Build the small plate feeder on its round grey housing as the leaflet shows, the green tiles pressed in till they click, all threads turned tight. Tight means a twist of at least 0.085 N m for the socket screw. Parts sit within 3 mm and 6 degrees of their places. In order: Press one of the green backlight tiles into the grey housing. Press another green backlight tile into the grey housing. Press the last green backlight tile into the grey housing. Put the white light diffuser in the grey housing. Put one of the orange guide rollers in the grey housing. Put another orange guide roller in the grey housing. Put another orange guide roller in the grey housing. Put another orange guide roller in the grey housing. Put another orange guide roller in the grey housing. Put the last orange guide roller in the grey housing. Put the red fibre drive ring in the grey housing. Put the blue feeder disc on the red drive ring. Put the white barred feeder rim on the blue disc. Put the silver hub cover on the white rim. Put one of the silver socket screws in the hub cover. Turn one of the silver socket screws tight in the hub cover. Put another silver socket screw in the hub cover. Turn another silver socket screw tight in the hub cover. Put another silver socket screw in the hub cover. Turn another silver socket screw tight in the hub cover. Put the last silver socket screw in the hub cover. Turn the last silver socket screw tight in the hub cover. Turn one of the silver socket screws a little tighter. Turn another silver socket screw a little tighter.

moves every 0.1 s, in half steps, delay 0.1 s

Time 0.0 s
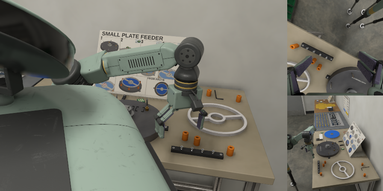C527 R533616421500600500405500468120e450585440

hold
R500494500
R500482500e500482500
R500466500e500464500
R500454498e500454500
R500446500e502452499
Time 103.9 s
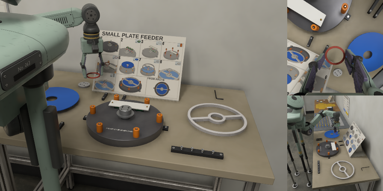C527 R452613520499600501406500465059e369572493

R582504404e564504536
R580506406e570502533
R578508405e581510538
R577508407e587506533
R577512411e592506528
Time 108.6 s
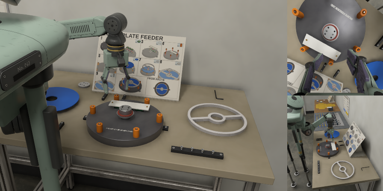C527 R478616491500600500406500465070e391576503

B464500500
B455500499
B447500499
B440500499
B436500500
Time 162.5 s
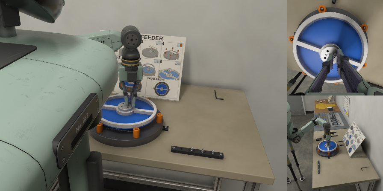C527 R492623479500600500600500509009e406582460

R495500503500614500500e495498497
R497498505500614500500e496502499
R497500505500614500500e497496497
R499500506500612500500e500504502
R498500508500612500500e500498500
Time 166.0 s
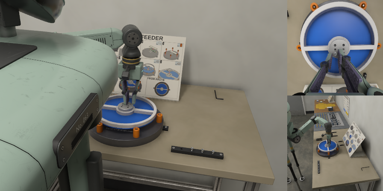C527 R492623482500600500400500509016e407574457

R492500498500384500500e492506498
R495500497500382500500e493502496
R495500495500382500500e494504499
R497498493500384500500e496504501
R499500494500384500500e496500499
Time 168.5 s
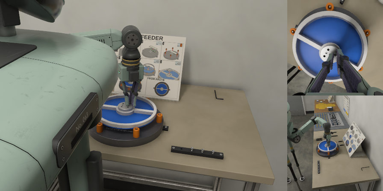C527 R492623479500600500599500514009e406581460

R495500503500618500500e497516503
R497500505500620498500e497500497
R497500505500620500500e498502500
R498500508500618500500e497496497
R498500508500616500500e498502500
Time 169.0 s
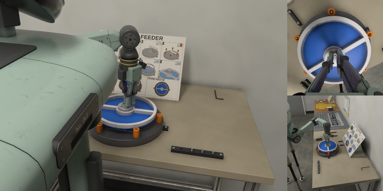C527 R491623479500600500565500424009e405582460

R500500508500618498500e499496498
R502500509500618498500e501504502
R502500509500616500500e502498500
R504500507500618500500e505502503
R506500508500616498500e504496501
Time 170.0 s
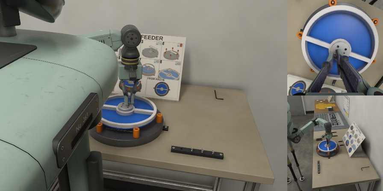C527 R492623482500600500400500503009e407582461

R508500500500618498500e504496501
R506500499500616498500e503504503
R507500497500610498500
R504500499502568499500
R504500501502524499500
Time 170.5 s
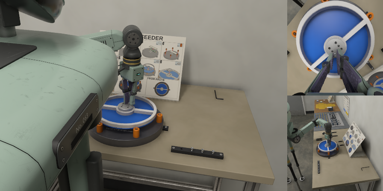C527 R493623481499600499446500584009e408584462

hold
R501500502500500500500
hold
R501500502500500500510
R503500503500500498507
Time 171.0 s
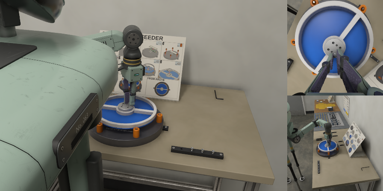C527 R493623481499600500456500590009e408585462

hold
R500500500
R498500500500492500500
R498498501500450500500
R497498503500406500500e493462484
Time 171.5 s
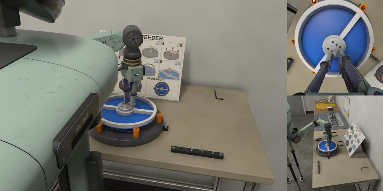C527 R494623482500600500454500589016e408585462

R495498503500388500500
R493500503500384500500
R493500503500382500500
R494500501500382500500e496480489
R494498499500382500500
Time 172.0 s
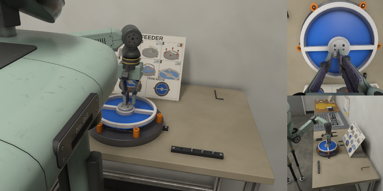C527 R492623482500600500400500509016e406575457

R494500499500382500500e491496494
R495500497500384500500e493500496
R495502495500382500500e494508501
R497500495500382500500e496506501
R499500496500382500500e497498497
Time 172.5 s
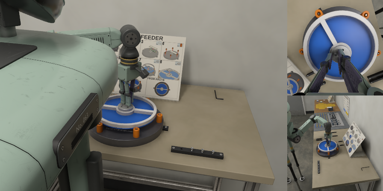C527 R491623482500600500447500415016e405573456

R499500494500384500500e498502500
R499500494500384500500e497498497
R501500494500382500500e500504502
R503500495500382500500e502500500
R505500495500382500500e503502503
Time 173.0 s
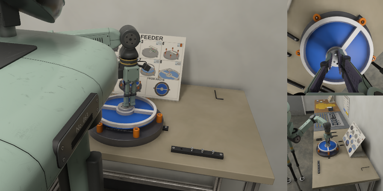C527 R491623480500600500551500414016e404574456

R505500497500382500500e503502503
R507500497500382500500e504496501
R506500499500382500500e505502503
R506498499500384500500e505500503
R506500501500390500490e507504506
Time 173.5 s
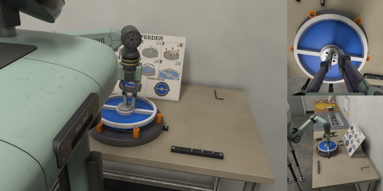C527 R492623479500600500600500507016e405574456

R504500501500432500500
R502500500500476500500e501508504
hold
hold
hold
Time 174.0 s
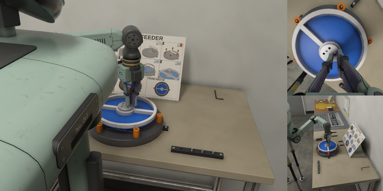C527 R493623479500600500582500557010e406575457

R501500502500510500500
R500500500500550498500
R498500500500594498500
R496500501500614498500
R495500503500620500500e498528510
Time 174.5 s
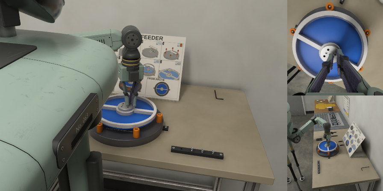C527 R492623479500600500597500526009e406579459

R495500503500620500500e497512503
R497500505500620498500e495494495
R497500505500622498500
R498500508500618500500e499496498
R500500508500618500500
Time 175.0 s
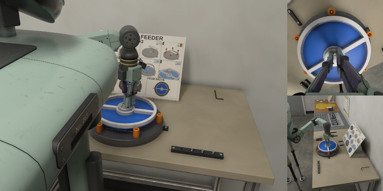C527 R491623479500600500566500425009e405583460

R500500508502618499500e499496498
R502500509500620498500e500500500
R502500509500618498500e504498501
R504500507500620500500e503502503
R506500508502618499500e506496501
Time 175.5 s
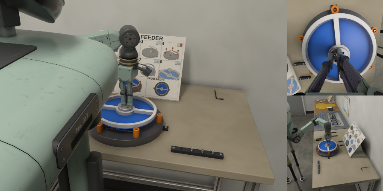C527 R490623481500600499462499407009e405582460

R507500506500620498500e505502503
R507500506500620498500e506496501
R507500504500620500500e507500504
R508500502502618500500e506494501
R508500500500618498500e505502503
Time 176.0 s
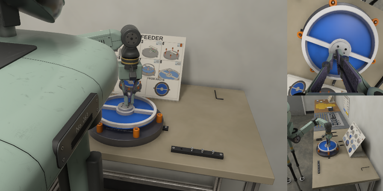C527 R492623482500600499400499492009e407582461

R509500498500618498497e503504503
R507500497500618498497e505504503
R505500497500610500500
R502500499500566500500
R502500500500526498500
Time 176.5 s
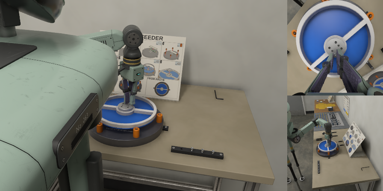C527 R493623481499600500452500587008e408585462

hold
hold
R501500502500498500508
hold
R500502500
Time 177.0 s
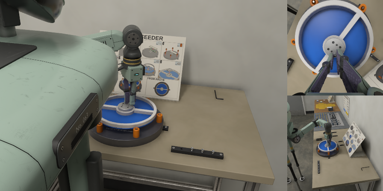C527 R494623482500600500456500590012e408585462

hold
R498500500500492500500
R497500503500450500500
R497498505500406500500e493462484
R495498503500388500500
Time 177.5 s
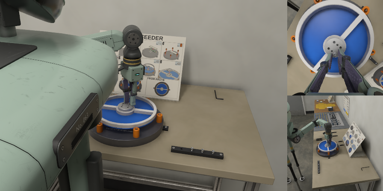C527 R493623482500600500442500581016e408584462

R493498503500386500500
R493500503500382500500
R494500501500382500500e495482488
R494500499500384500500e494492492
R494500499500384500500e495500497
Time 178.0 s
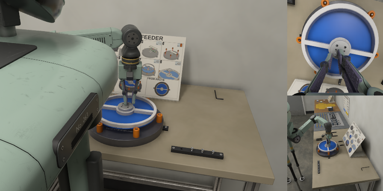C527 R492623482500600500401500486016e406574457

R495500497500382500500e494502499
R495500495500382500500e494502499
R497500495500380500500e494504499
R499500494500382500500e497496495
R499500494500382500500e499498498
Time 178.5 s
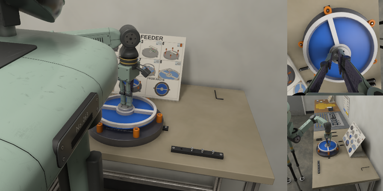C527 R491623481500600500466500406016e405574456

R499498494500382500500e498502500
R501500494500380500500e500504502
R503500495500384500500e503506505
R505500495500384500500e504498501
R505500497500384500500e505502503
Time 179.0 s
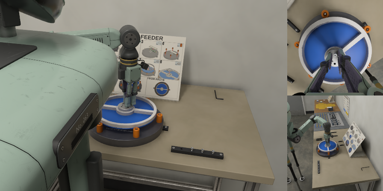C527 R491623480500600500570500428016e404574456

R507500497500382500500e506496501
R506500499500384500500e505500503
R506500499500382500500e506492499
R506500501500390500490e505502503
R504500501500430500500
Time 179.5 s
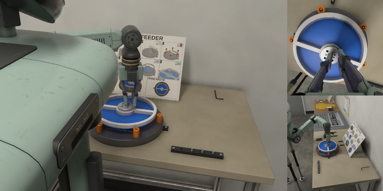C527 R493623479500600500592500539016e406573457

R502500500500474500500
hold
hold
hold
R502500500500510498496
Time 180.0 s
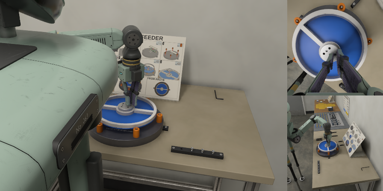C527 R493623479499600500582500558009e406573457

R500500500500550498500
R498500500500594500500e497546520
R496500501500616500500
R496500501500618498500e496528509
R495500503500620498500e496512501
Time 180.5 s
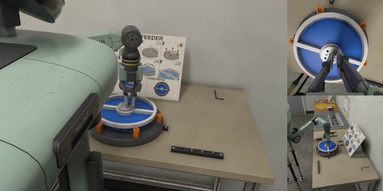C527 R492623479499600500600501504009e406581460

R497500505500620500500e496502499
R497500505500620500500e498504500
R498500508500618500500e497496497
R498500508500620500500e500502500
R500500508500618500500e499494498
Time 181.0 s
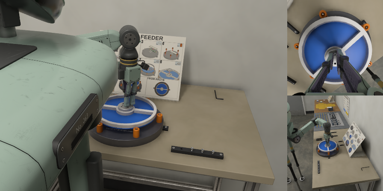C527 R491623480500600500548500412009e405582460

R502500509500616498500e501504502
R502500509500618498500e500498500
R504500507500620498500e503504503
R506500508502620500500e504496501
R507500506502618500500e505502503
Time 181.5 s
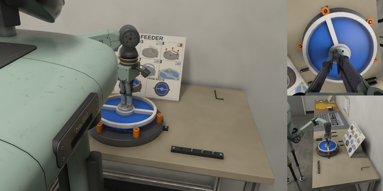C527 R491623481500600499443499418009e405582460

R507500506500618498500e506496501
R507500504500620498500e505502503
R507500504500620498500e505500503
R508500502500620500500e505502503
R508500500500620498500e507508506
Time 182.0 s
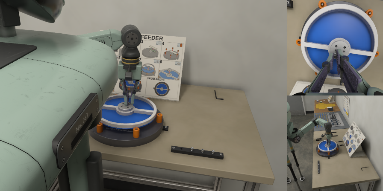C527 R492623482500600499403500524009e407582461

R507500497500620498500e504498501
R507500497502610499500
R504500499502568499500
R504500501500524500500
R501500502500506500500
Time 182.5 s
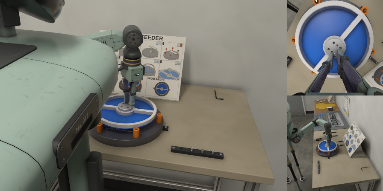C527 R493623481500600500453500588009e408584462

hold
hold
R501500502500500500510
R501500502500500500508
hold
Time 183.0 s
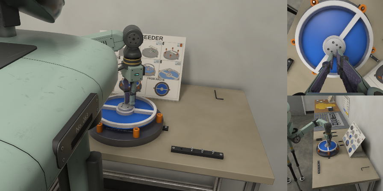C527 R494623481500600499456500590009e409584462

hold
R498500500500492498500
R498500501500450500500
R497498503500406500500
R497498503500388500500e492456480
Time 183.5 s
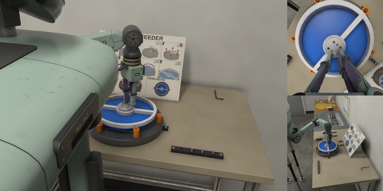C527 R493623482500600500442500581016e408583462

R493500503500384500500
R493500503500382500500
R494500501500384500500e494484490
R494498499500384500500e492502498
R492500498500380500500e492504498
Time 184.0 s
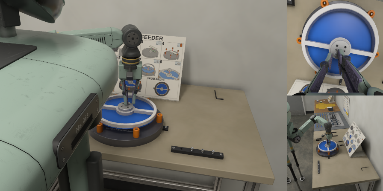C527 R492623482500600500403500476016e406574457

R495500497500384500500e493498494
R497500495500386500500e495496495
R497500495500384500500e496504499
R497500495500384500500e497498497
R499500494500384500500e498502500
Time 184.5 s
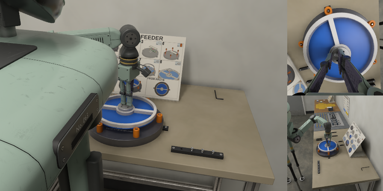C527 R491623481500600500477500403016e404574456

R500500492500382500500e500500500
R501500494500382500500e500500500
R503500495500382500500e501502502
R505500495500384500500e504498501
R505500497500384500500e505502503
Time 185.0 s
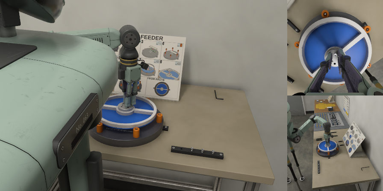C527 R491623480500600500570500428016e404574456

R507500497500384500500e506498501
R506500499500384500500e505500503
R506500501500380500500e507502506
R506500501500390500490e505502505
R504502501500432500500
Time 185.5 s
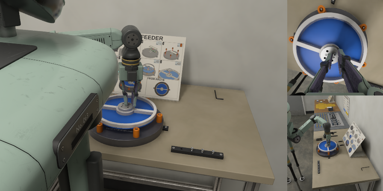C527 R493623479500600500592500540016e406574457

R502500500500476500500
hold
hold
hold
R502498500500510498496
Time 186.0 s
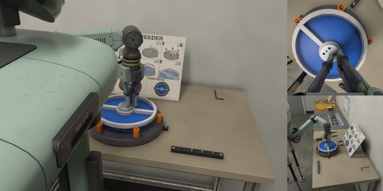C527 R493623479499600500582501558009e406573457

R500498500500550498500
R498498500500594500500
R496498501500614500500e499552520
R496498501500620498500e500546516
R495498503500620498500e495516503
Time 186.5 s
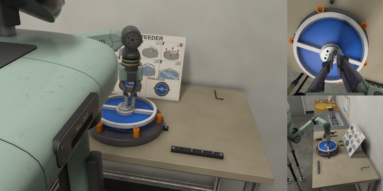C527 R492623479499600500600501494009e406582460

R497498505500622498500e495494495
R497498505500618500500e497498497
R498498508500620500500e498500500
R498498508500620498500e500500500
R500500508500618498500e500500500
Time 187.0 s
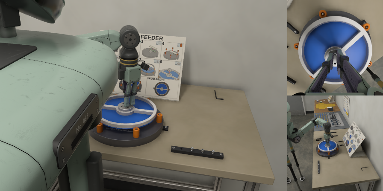C527 R490623480500600499538500408009e405582460

R502498509502618499500e502500500
R502498509502618500500e502498500
R504498507500620500500e503502503
R506498508500622498500e504496501
R507498506500620498500e505500503
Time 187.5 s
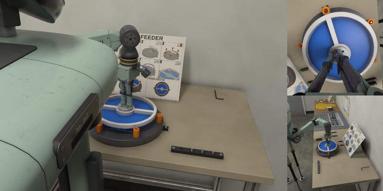C527 R491623481499600499444499417009e406582460

R507498506502618499500e506496501
R507498504500616498500e506498501
R508500502500618498500e506496501
R508498502500620498500e506496501
R508498500502618499500e508514508
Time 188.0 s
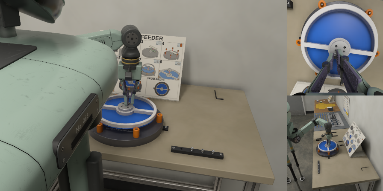C527 R492624482500600499403500525009e407582461

R506498499502616499500e505504503
R507498497500610498500
R504498499500570500500e503508505
R504498501500524500500
hold
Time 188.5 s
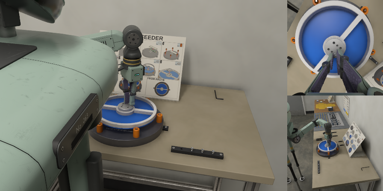C527 R493624481499600499455500589009e408584462

hold
R501498502500502498510
R501498502502502499507
R501498502502500499500
hold
